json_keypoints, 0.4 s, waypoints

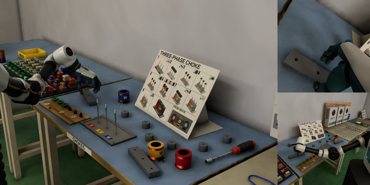R 689 -273 44, 0 0 -100, 54 -84 0, 50, tips 15 14 124, 23 79 125, 6 80 125, -10 40 66, -21 39 60. Base. Camera -879 -887 663, 91 21 -35, 22 -98 -1
{"arm": {"points": [688.9, -273.1, 164.4, 669.7, -243.7, 44.4, 707.7, -302.9, 44.5], "thumb": [15.1, 14.2, 124.1], "index": [23.2, 79.3, 124.8], "middle": [6.3, 79.7, 125.3], "ring": [-9.6, 40.3, 66.1], "little": [-21.3, 39.0, 59.6]}, "base": [0.0, 0.0, 0.000]}

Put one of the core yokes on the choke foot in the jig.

{"arm": {"points": [688.0, -273.4, 138.3, 668.9, -244.3, 18.3, 706.6, -303.0, 18.3], "thumb": [15.2, 14.2, 124.1], "index": [23.2, 78.7, 124.6], "middle": [6.2, 79.1, 125.1], "ring": [-9.7, 40.4, 65.4], "little": [-21.1, 39.0, 59.9]}, "base": [-0.1, -0.2, 0.000]}
